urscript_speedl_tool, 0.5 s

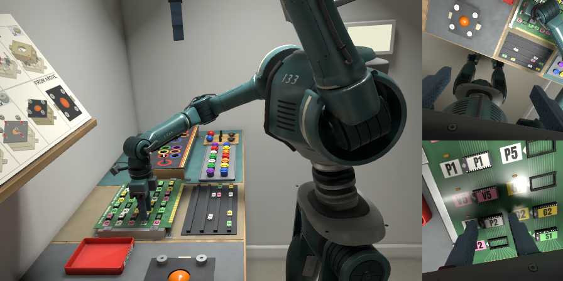R -239 569 975, -1 100 0, 7 0 100, 43. L -74 44 827, 0 100 0, -7 0 100, 110. Base. Camera 1482, -2 34 94, 100 7 0

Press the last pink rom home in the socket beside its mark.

speedl(in_tool([-0.058, 0.042, -0.033, 0.00, 0.00, 0.00]), a=5) # right
rq_move(156) # right
speedl(in_tool([0.000, 0.000, 0.000, 0.00, 0.00, 0.00]), a=5) # left
rq_move(0) # left
set_base([0.000, 0.000, 0.000])
